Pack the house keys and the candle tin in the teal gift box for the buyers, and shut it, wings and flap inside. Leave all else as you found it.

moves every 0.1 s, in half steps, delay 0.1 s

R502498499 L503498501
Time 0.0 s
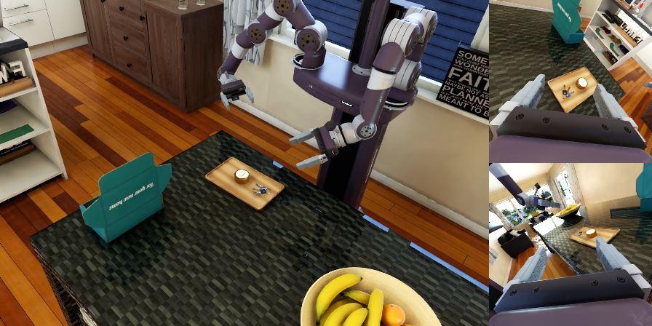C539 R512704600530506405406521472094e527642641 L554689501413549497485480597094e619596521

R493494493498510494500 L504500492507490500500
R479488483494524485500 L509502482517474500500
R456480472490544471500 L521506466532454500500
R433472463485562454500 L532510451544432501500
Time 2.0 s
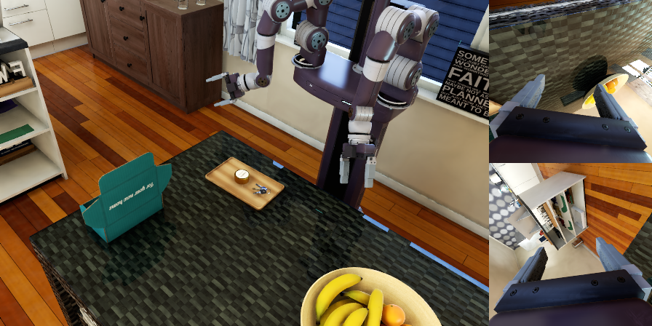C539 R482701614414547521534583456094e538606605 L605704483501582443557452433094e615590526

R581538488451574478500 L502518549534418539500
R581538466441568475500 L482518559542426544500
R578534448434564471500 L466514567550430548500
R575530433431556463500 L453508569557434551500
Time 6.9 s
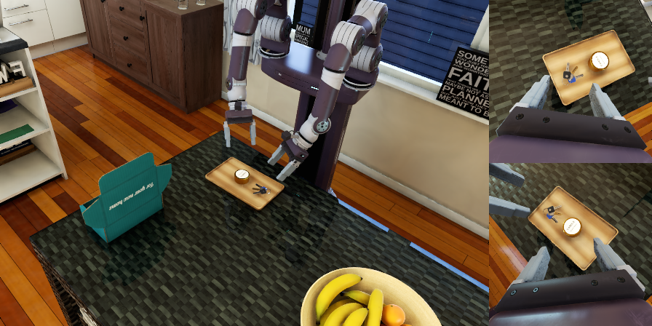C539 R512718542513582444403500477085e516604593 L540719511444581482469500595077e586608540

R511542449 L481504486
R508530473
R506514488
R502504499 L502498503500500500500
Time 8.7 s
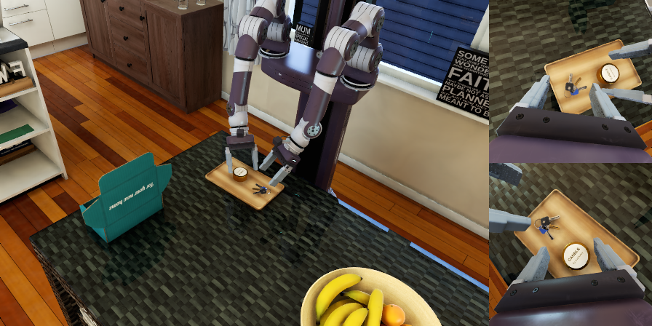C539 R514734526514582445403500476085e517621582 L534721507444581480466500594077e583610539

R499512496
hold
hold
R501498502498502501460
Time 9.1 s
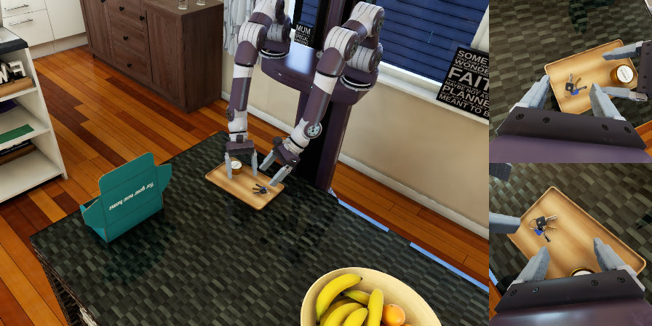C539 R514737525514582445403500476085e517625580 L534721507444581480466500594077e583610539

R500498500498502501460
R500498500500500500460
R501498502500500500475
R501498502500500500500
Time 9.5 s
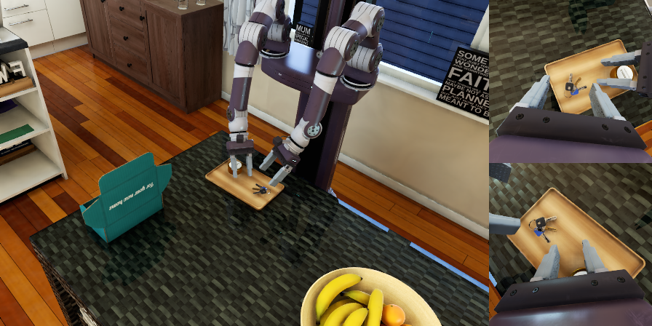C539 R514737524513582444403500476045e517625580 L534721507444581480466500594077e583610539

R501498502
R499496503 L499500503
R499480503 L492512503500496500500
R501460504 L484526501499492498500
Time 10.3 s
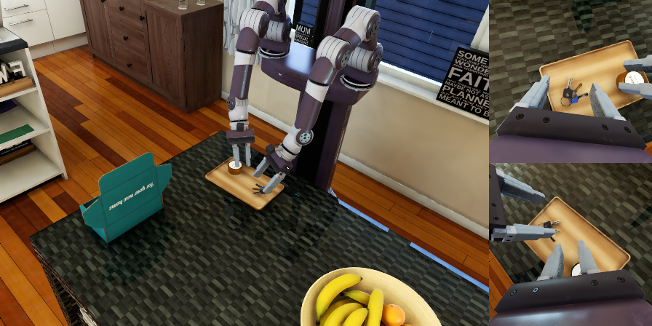C539 R513724528513582444403499477030e518612585 L528730506446581478462500592077e578620539

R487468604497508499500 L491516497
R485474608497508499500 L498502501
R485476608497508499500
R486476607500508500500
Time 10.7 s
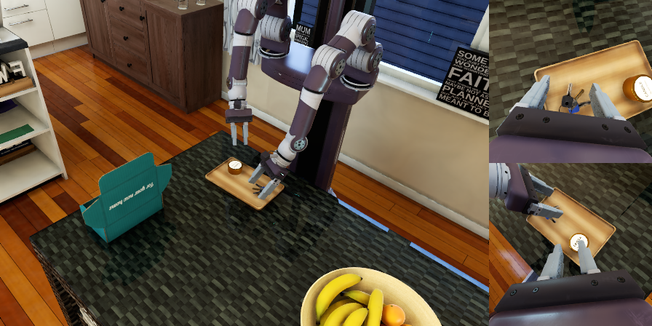C539 R510716549510580441401499483030e516602599 L526735505446581477461500592077e576625539

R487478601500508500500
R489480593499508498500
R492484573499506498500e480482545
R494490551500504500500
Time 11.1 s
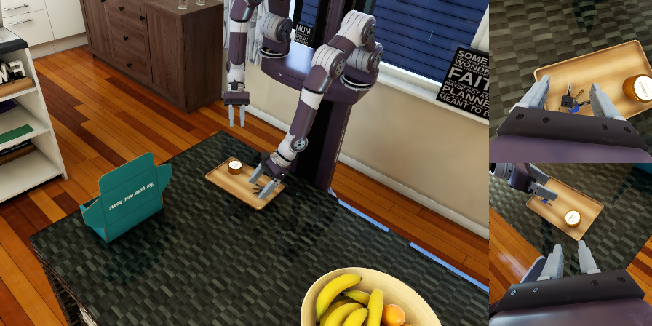C539 R508711569507579439401500489030e512596614 L526735505446581477461500592077e576625539

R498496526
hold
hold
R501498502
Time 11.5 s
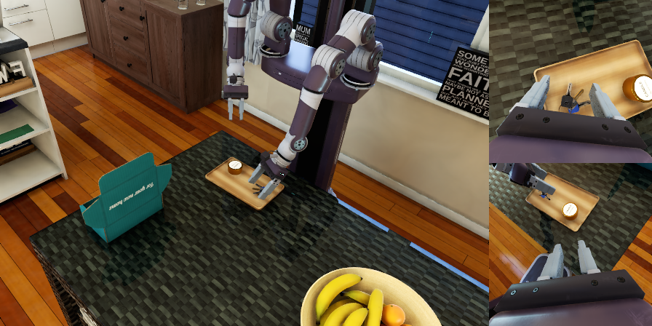C539 R507709577506579439400500491030e511595618 L525735505446581477461500592077e576625538

R502500499500500500508
R501504484500502500500
R503510466501504502518
R506518442503506501500
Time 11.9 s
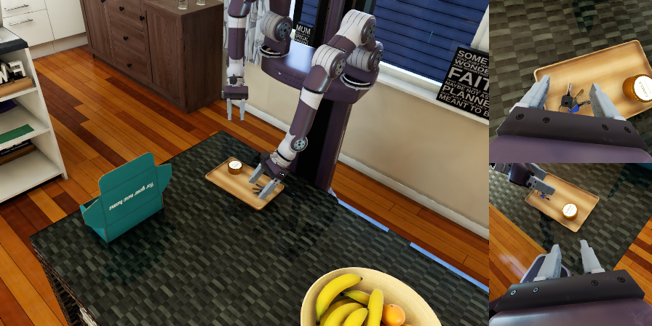C539 R507710576505579439400500492038e511595617 L525735505446581477461500592077e576625538

R508526424504508499521
R508530409504510499500
R508534407503510501507
R507540415503508501500
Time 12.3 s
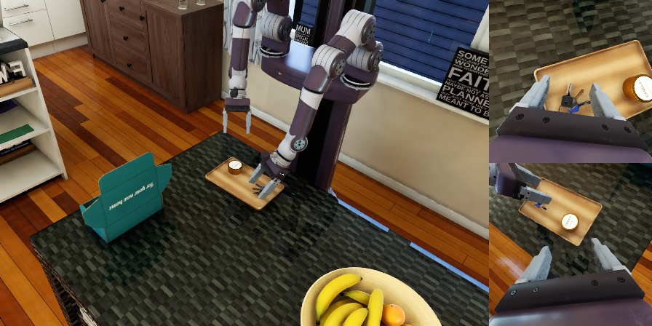C539 R508716560502581441400500498077e516601605 L525735505446581477461500592077e576625538

R506546428
R504542449500502500500
R500530468
R499514488
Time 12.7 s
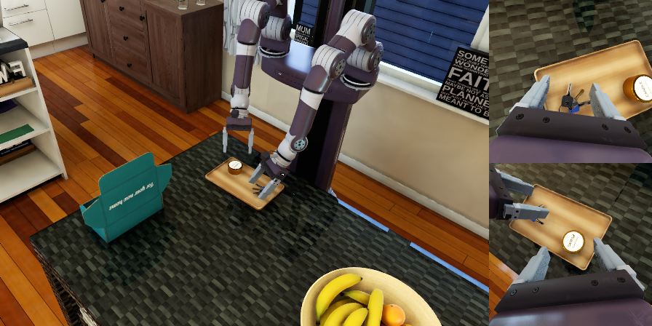C539 R508726544499582443400500501084e519611594 L526735505446581477461500592077e576625539

R499502498
hold
hold
R499508496
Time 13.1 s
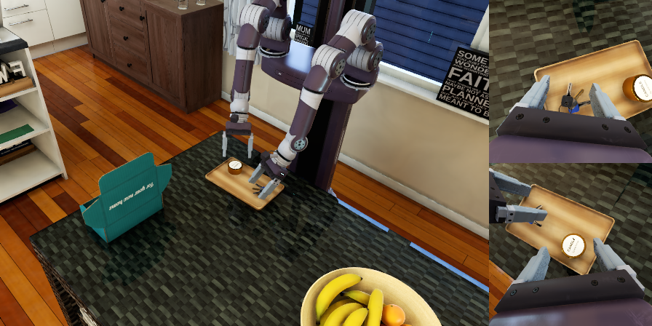C539 R508728542499582443400500501084e519614593 L526735505446581477461500592077e576625539

R499520491
R498526487
R497528485498500501500
R496526488
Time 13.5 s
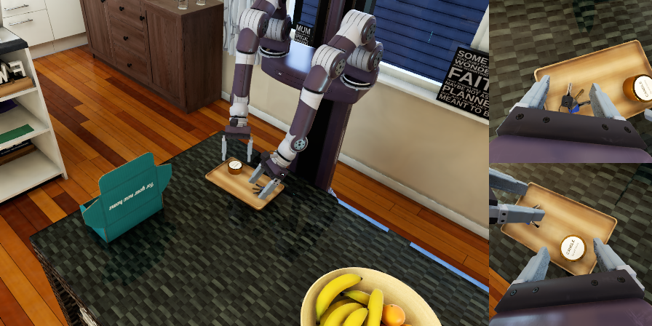C539 R508732540499582443400500501084e518618591 L526735505446581477461500592077e576625539

R499522491
R499512496
hold
hold
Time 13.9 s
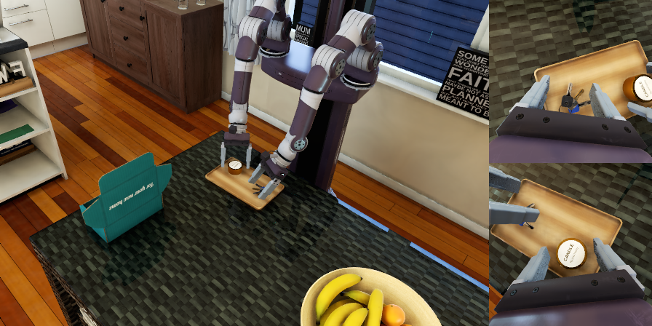C539 R507737537499582443400500501084e517623589 L526735505446581477461500592077e576625539

R501498502500500500460
R501498502500500500460
R501498502500500500460
R501498502500500500490
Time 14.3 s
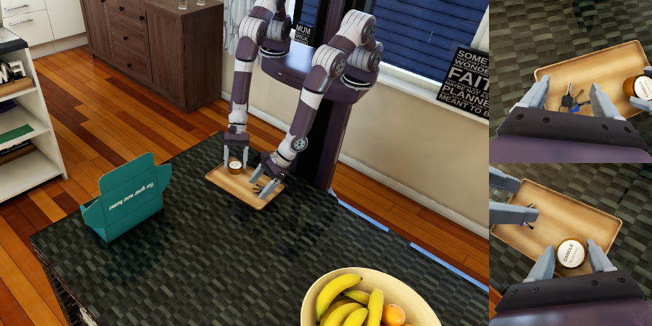C539 R507738537499582443400500501061e517623589 L526735505446581477461500592077e576625539

R501494502500500500490
R501478502500500500490
R501460502
R502436513
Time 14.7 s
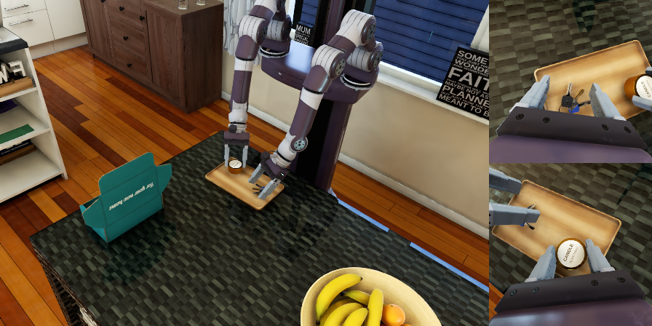C539 R507736537499582443400500502056e518621589 L525735505446581477461500592077e576625539

R502422530498498501500
R500430560497496499500
R499450586497494499500
R498462599497492499500
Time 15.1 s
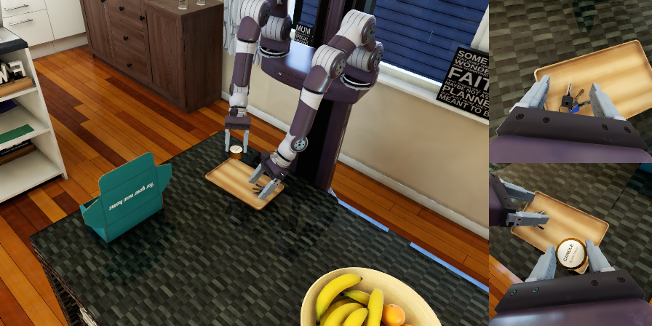C539 R507722542499581442400499501056e518607597 L526735505446581477461500592077e576625538

R498468603497492499500
R500470599497492499500
R500472592497492499500
R501480572497494499500
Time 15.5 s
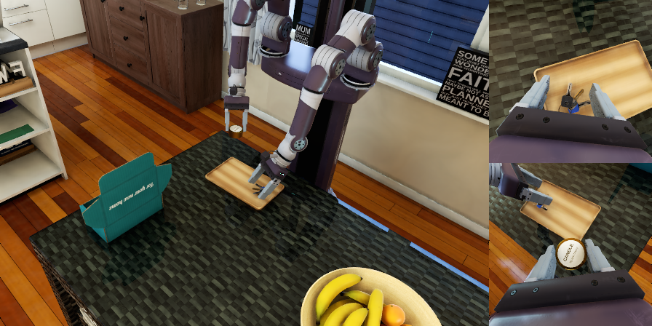C539 R507713566503579439400500494056e514598611 L525735505446581477461500592077e576625538

R501486548500496500500
R503494525
R501498509
hold
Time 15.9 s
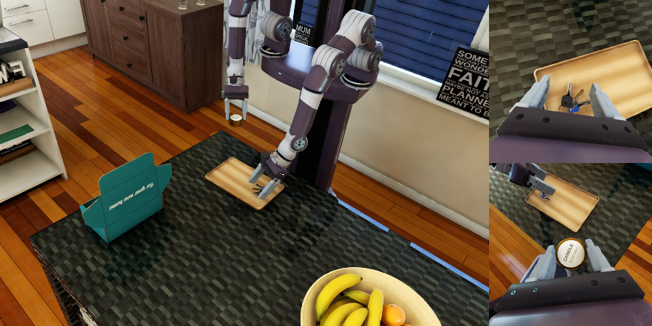C539 R507709577505579439400500491056e512595618 L525735505446581477461500592077e576625538

hold
L500498500500500500460
L497502499500502500460
L497506499500504500460
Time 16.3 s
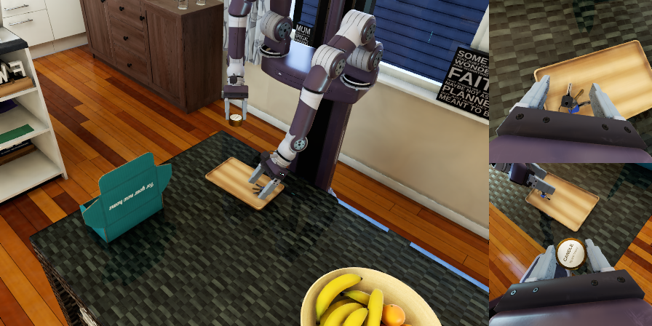C539 R507709577505579439400500491056e512595618 L525735505446581477461500592077e576625538

L497508499500504500474
L496508498498504501500
L497506499498504501500
L498508501
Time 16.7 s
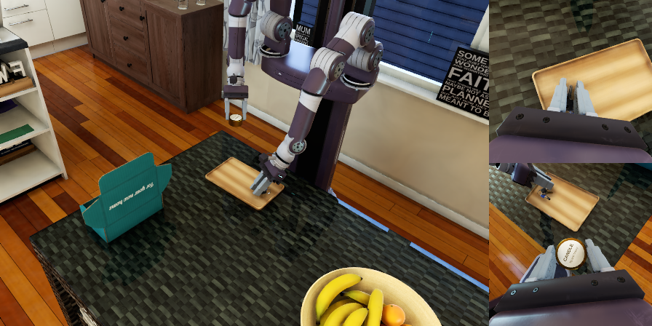C539 R507709577505579439400500491056e512595618 L524737504445581479464500593018e575627537

L500508500500502500500
L501508502
L501498502
hold
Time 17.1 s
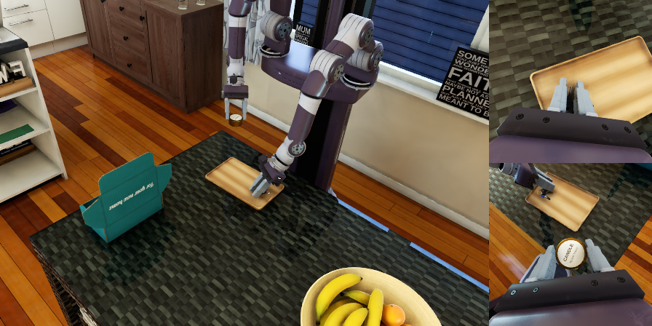C539 R507709577505579439400500491056e512595618 L524739504445581479466501594018e575629537

hold
L503498501
hold
hold
L501498502500500500482
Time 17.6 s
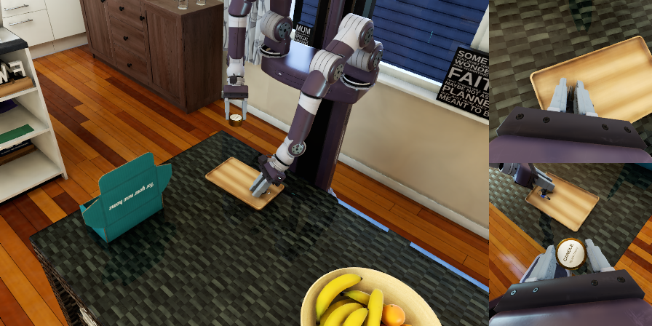C539 R507709577505579439400500491056e512595618 L524739504445581479466500594018e575629537

hold
hold
hold
hold
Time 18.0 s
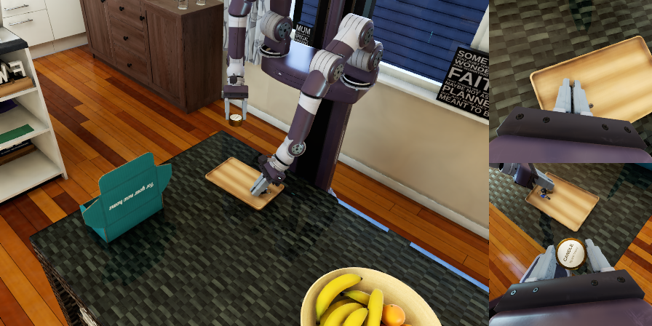C539 R507709577505579439400500491056e512595618 L524739505445581480466500594008e575629537

L502492499
L503482501
L506466505
L514448510
L531438520501504502500
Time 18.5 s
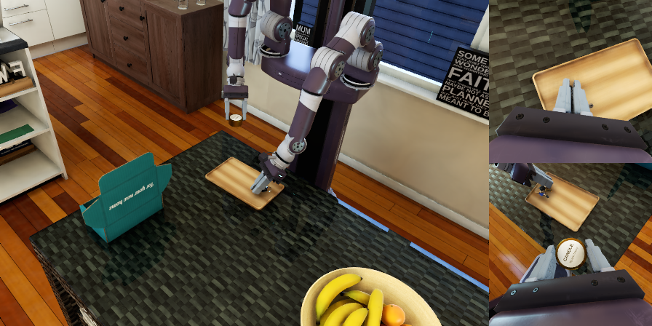C539 R507709577505579439400500491056e512595618 L524735505445581479465501594008e576625537

L547434529501506502500
L561436538499508503500
L568442543501510502500
L571448546501510502500
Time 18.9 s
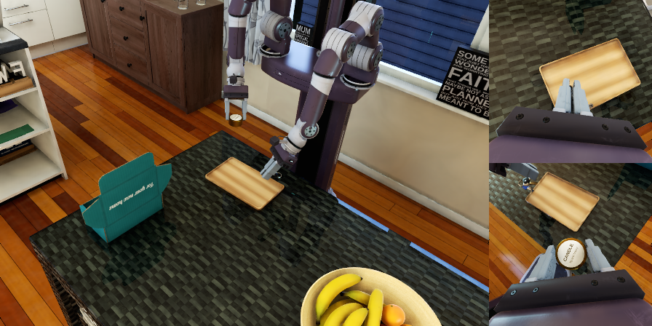C539 R507709577505579439400500491056e511595618 L534721510443580481469501595008e583610541

L571456546501510502500
L571464546501510502500
L570470544501510502500
L559478540501508502500
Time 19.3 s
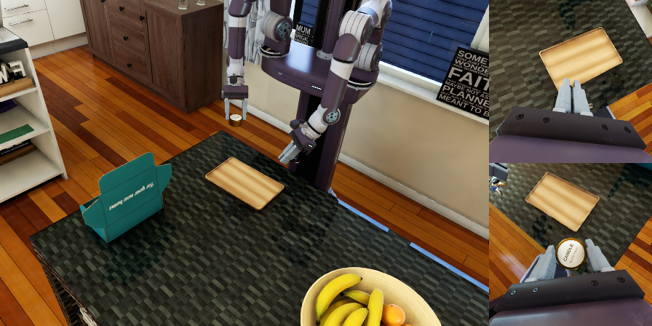C539 R507709577505579439400500491056e511595618 L549711520441579485476500597008e594599545

L547486533501506502500
L529492521
hold
hold
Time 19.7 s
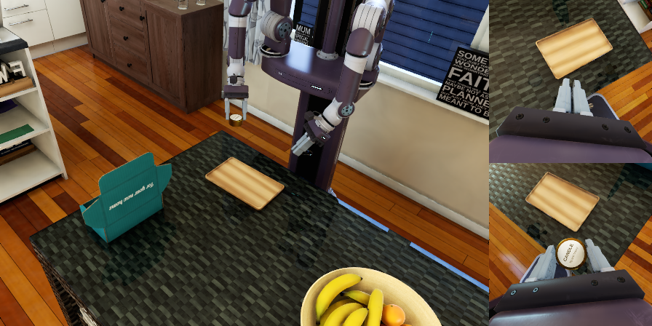C539 R507709577505579439400500491056e512595618 L560707527440579487480500598008e601595547

hold
hold
B500499501
B498494505
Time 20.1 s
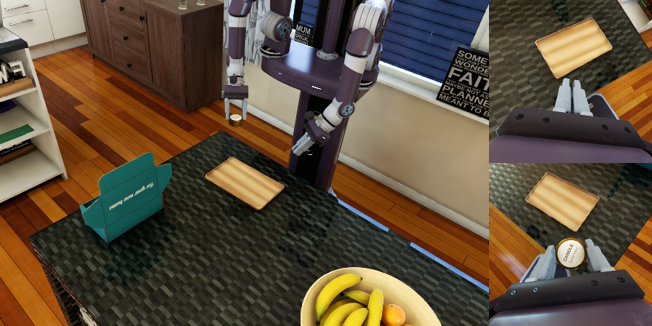C539 R507709577505579439400500491056e512595618 L560708527440579488480500598008e601595547

B495487512
B492479519
B489472525
B487465532
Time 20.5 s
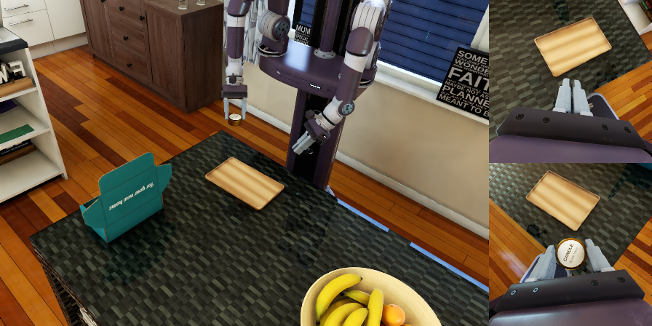C539 R506709579507579439401500488056e509595620 L560708530440579486477500597008e601595552

B486459538
B484453543
B482448547
L499498503 B481443551
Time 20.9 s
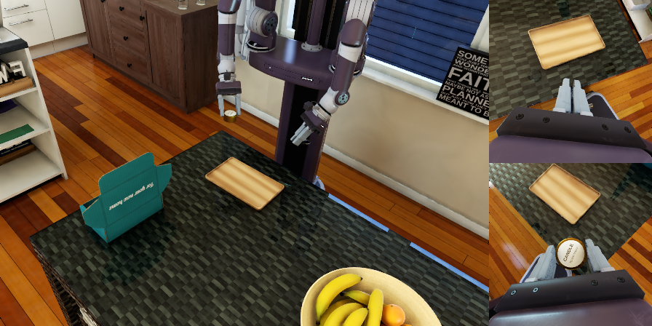C539 R500709585514579440403500477056e499595627 L560708543442579479466500594008e598595569

B480439555
B479436558
B478436558
B478434559
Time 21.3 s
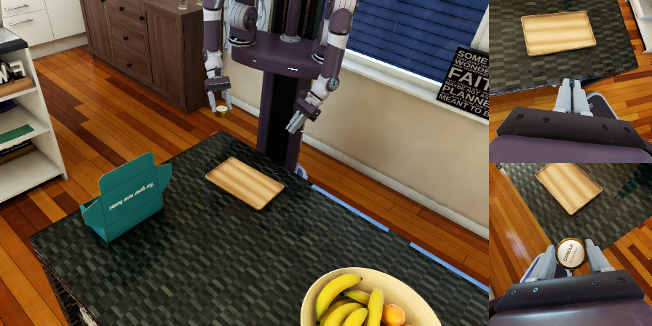C539 R491709594524579443408500461056e483595634 L557707562446579470450500587008e590595594

B479434559
B479436558
B479439556
B480441554
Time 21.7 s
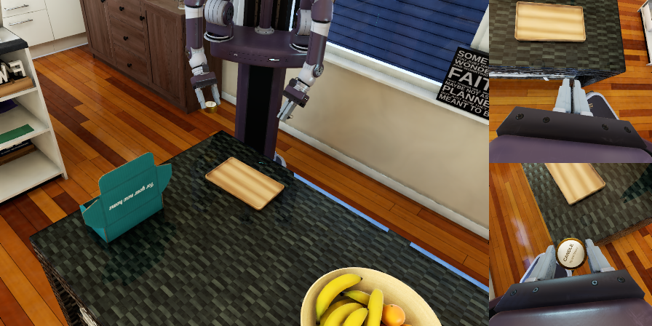C539 R479709601534579449417500444056e464595639 L550707582453579460435500576008e577595619

B482444550
B483449546
B484454542
B486460537
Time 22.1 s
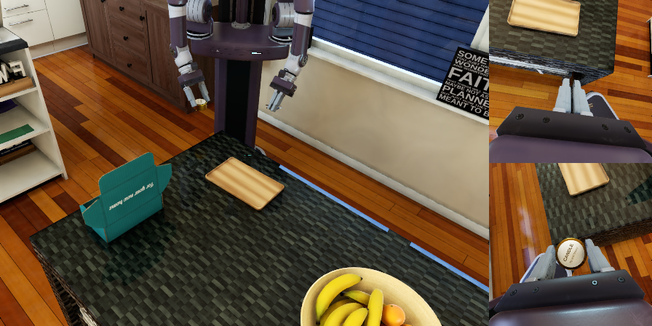C539 R470709604541579454425500433056e448595640 L543707596459579454425500567008e562595638

B488467530
B490474524
B493481517
B496489510
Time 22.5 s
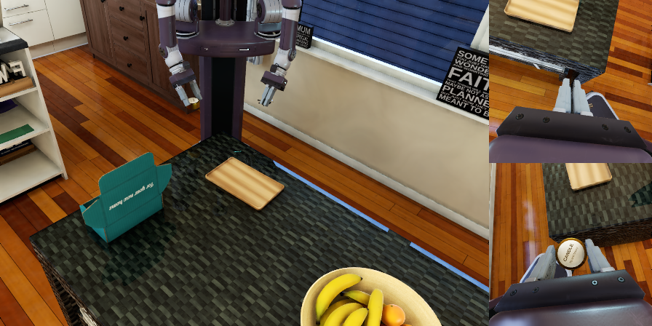C539 R462709606546579459434500425056e438595639 L535707606465579450418500557008e552595649

B499496504
B501497502
B502492504
B503487506
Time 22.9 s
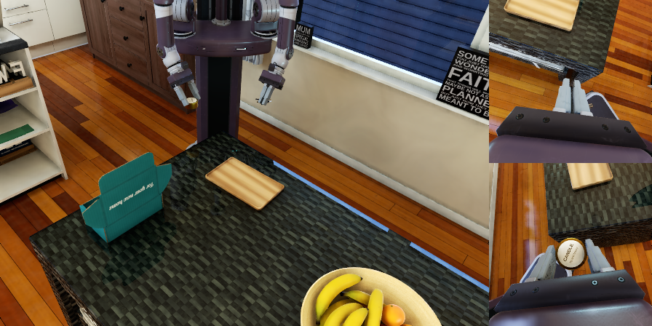C539 R461709606547579460435500424056e435595639 L534707608466579449417500556008e550595651

B504482508
B505476511
B507471514
B508466516
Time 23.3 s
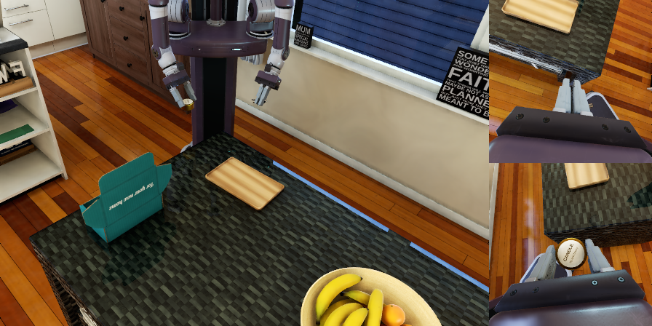C539 R456709603548579461437500422056e429595635 L529708606467579448416500554008e543595650

B509462518
B510458520
B512455522
B513450524
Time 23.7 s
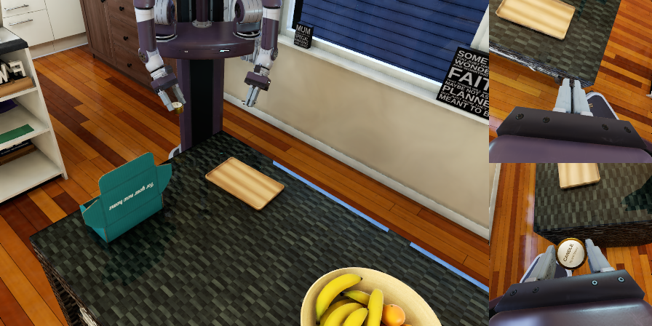C539 R445709595550579464442500419056e417595625 L518708602470579446413500549008e530595646

B513446525
B514444526
B515441528
B516437530
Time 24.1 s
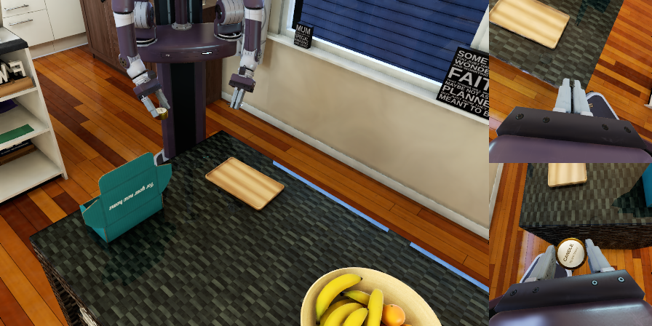C539 R431709582552579468448500415056e401595610 L503707595474579444409500542008e511595640

B517436531
B518433532
B518432532
B518431533
